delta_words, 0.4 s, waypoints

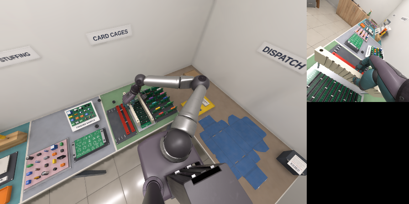R -172 667 397, -1 100 -1, -87 -1 -49, 13, tips 14 32 124, 23 60 126, 5 60 126, -10 43 56, -22 42 51. Base. Camera 824, 0 84 55, 100 0 0

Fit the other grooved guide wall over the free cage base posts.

R right 2 down 5 close 13t501526489i498485495m501487493r500499500l500500500
